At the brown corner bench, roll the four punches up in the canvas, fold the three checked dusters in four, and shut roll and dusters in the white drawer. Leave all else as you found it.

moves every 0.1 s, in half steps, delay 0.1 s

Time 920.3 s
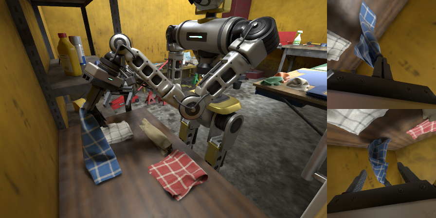C528 R449571394489541409599500488087e513582471 L440554358448579468462445426003e522559371

Re490500529
Re484500537
R502500497499504502500
R502500489499510502503e512502503
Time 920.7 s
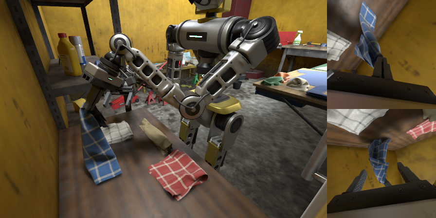C528 R449571394489541409599500488087e511582476 L440554358448579468462445426003e522559371

R504500482497516501500
R502502478498522499500e533502485
R501500482498518499500e517502499
R501498491499508502500e495500520
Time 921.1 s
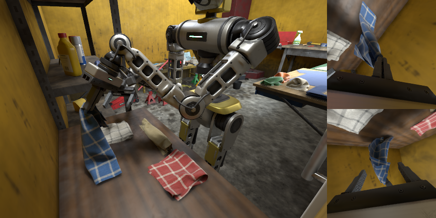C528 R450571390479540411597500477090e516582474 L440554358448579468462445426003e522559371

Re480500532
R499500497500502500503e482500526
R501502487498512499500e511500497
R503500480497520501500e532500478
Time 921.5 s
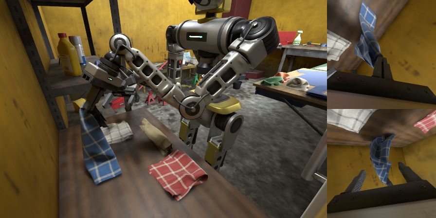C528 R450571389475539412596500473093e513582479 L440554358448579468462445426003e522559371

R504500486499514502500e516500493
Re487500518
Re473498528
R500500493498508499503
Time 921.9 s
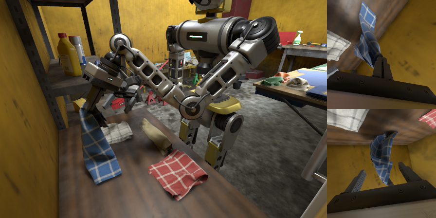C528 R450571386466538414593501463093e514582480 L440554358448579468462445426003e522559371

R503500480498518499500e532502470
R504500482500516500500e516502486
R500500493499508502500e471498525
Re442496549
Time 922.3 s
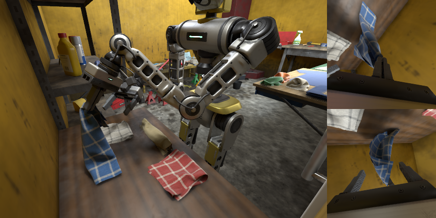C528 R451571383458538417589500455096e517582477 L440554358448579468462445426003e522559371

Re434490551
Re434486547
Re435480542
Re434476539
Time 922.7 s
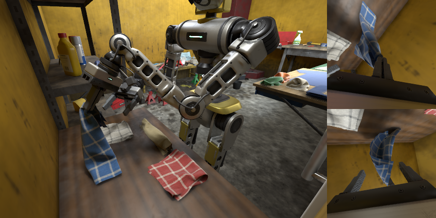C528 R450571383457537418589500454096e504580487 L440554358448579468462445426003e522559371

R500500500e434474535
Re435470530
Re438468525
Re440464522
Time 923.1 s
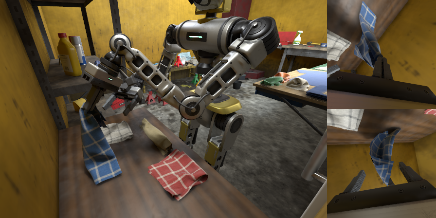C528 R450571383457537418589500454096e490575495 L440555358448579468462445426003e522559371

R500500496500504500500e464478506
R502500485496514502500e510512476
R506500475492522505500
R506500471492524505500
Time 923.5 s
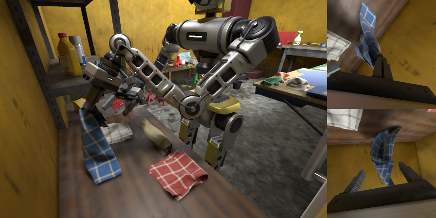C528 R451571381451535420585501448096e487574492 L440555358448579468462445426003e522559371

R505498473491524506500
R505500473493524507500
R504500474493524507500
R500500477490526508500
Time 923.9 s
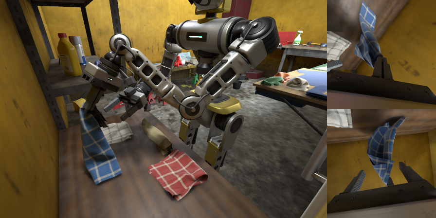C528 R452571376437529427576501435096e498579483 L440554358448579468462445426003e522559371

R497500482491522506500
R493500484494516506500
R488500486496510502500
R482500484
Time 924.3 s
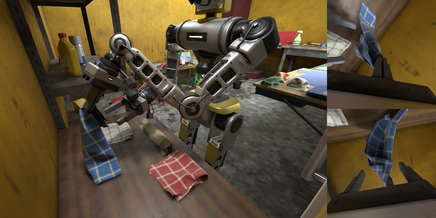C528 R451571371425521437564500423096e509582473 L440554358448579468462445426003e522559371

R478500482
R475502480500500500500
R475502480
R479502485
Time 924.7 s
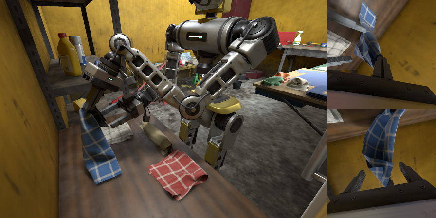C528 R446571367424521438563500422096e507581468 L440554358448579468462445426003e522559371

R486500492
R495500497
hold
R500500500
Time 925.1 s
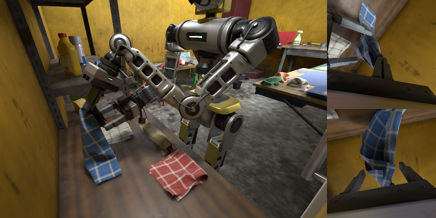C528 R443571365424521438563500422096e505580465 L440554358448579468462445426003e522559371

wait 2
R499500502500500500495
R498500503500500500485
R498500508
R497500510502500501490
R495500511
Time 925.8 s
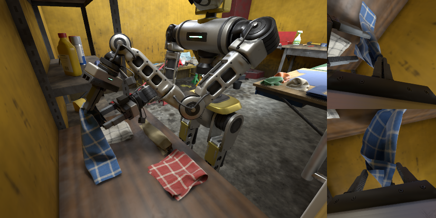C528 R443571366424521438563500422071e504580467 L440554358448579468462445426003e522559371

R495500511500500500491
R498500511
R498500511500500500490
R498500511
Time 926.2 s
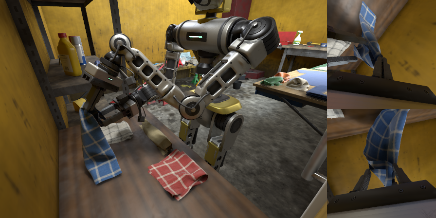C528 R442571369424521438563500422052e504581469 L440554358448579468462445426003e522559371

R500500512500500500491
R500498512
R500498512500500500490
R501498510500498500500
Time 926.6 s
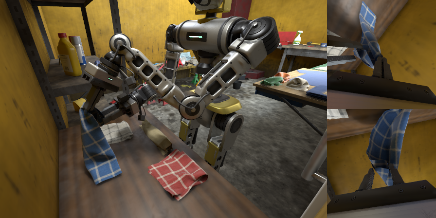C528 R442571371424521438563500422033e504581471 L440554358448579468462445426003e522559371

R501500510500494500492
R501500510500492500500
R501500510500494500495
R500500507500496500500
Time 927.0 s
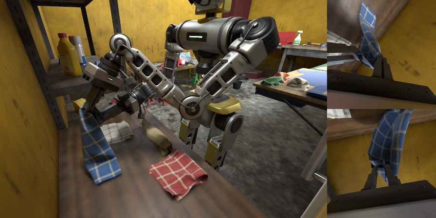C528 R442571373426521436566500425025e502581475 L440554358448579468462445426003e522559371

R500498504500496500500
hold
R500500500
hold
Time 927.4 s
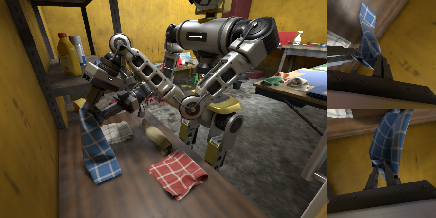C528 R442570374428521434568500427020e501580477 L440554358448579468462445426003e522559371

hold
hold
hold
hold
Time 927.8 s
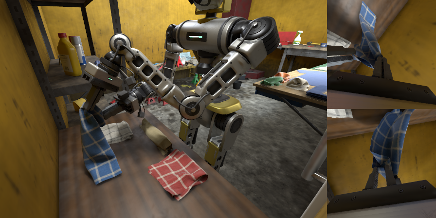C528 R442570374428521434568500427020e501580477 L440554358448579468462445426003e522559371

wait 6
R502500501
R503500502
R505502503
R504502505500500500503
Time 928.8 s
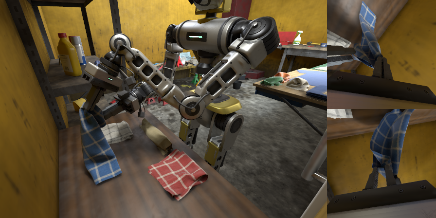C528 R443570374428521434568500427020e502581477 L440554358448579468462445426003e522559371

R506500506
R507500504
R507500504
R505500503500498500500
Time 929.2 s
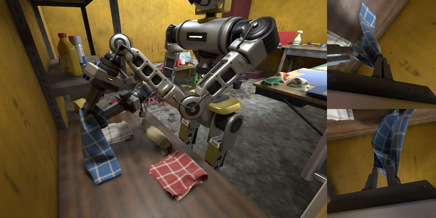C528 R444571376428521434568500427023e503581478 L440554358448579468462445426003e522559371

R504500505
R506500506
R505502503
R503502502
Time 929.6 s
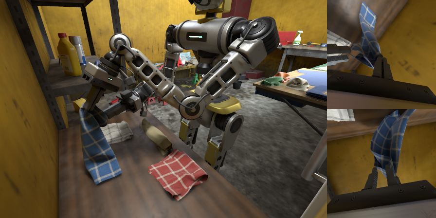C528 R445571377429521433568500427023e503581480 L440554358448579468462445426003e522559371

R502500501
hold
hold
hold
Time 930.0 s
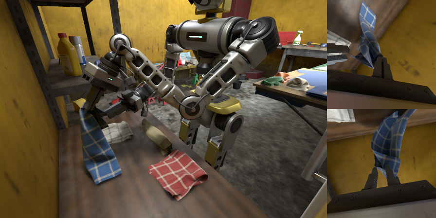C528 R445571377429521433568500427023e503581480 L440554358448579468462445426003e522559371

hold
hold
hold
hold
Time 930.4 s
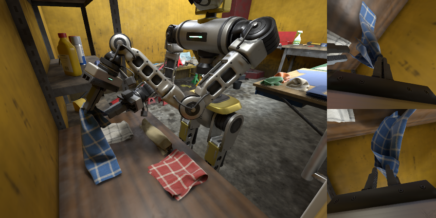C528 R445571377429521433568500427023e503581480 L440554358448579468462445426003e522559371

hold
hold
hold
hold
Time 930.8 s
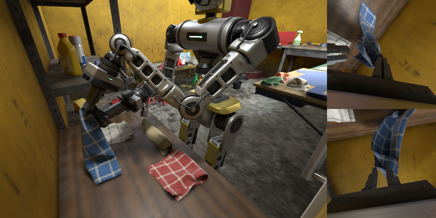C528 R445571377429521433568500427023e503581480 L440554358448579468462445426003e522559371

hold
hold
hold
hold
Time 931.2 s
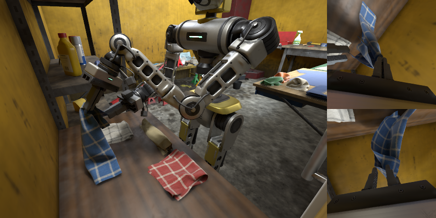C528 R445571377429521433568500427023e503581480 L440554358448579468462445426003e522559371

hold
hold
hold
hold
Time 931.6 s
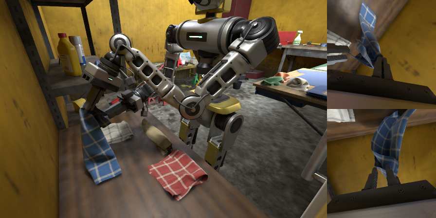C528 R445571377429521433568500427023e503581480 L440554358448579468462445426003e522559371

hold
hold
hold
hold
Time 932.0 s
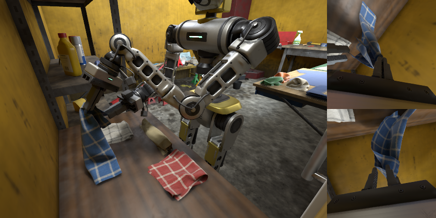C528 R445571377429521433568500427023e503581480 L440554358448579468462445426003e522559371

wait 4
R503500499500500500516
R507502500498504499500
R513504498498508499540
R516506493500512500531
R518506490500514500500e524502472
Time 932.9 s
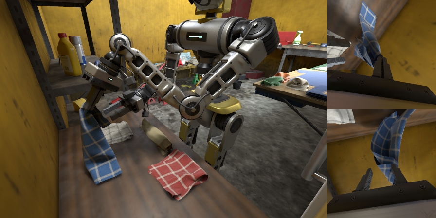C528 R447571376426520436565500424070e509582477 L440554358448579468462445426003e522559371

R511502493e493498489
Re467496504
R500500500500502500530e464494506
R506502494500506500500e487498490
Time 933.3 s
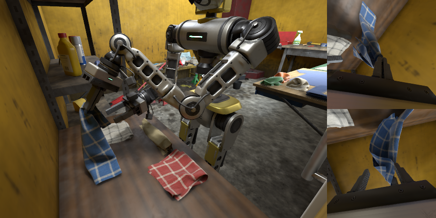C528 R449572375423520440561500421084e504581476 L440554358448579468462445426003e522559371

R509502489500510500500
R501502487500508500500
R492502486501506498500
R481502486
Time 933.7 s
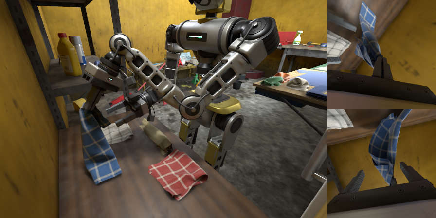C528 R450572373419521445557500418100e506581471 L440554358448579468462445426003e522559371

R474502482500502500500e498496476
R474502482500502500500
R481500486500502500500
R487500494
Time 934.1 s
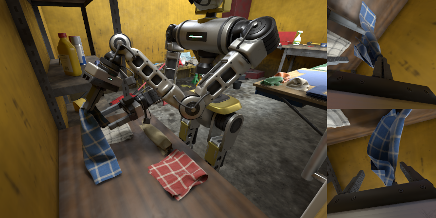C528 R445573369418521446555500416100e505580467 L440554358448579468462445426003e522559371

hold
R500500500
hold
hold
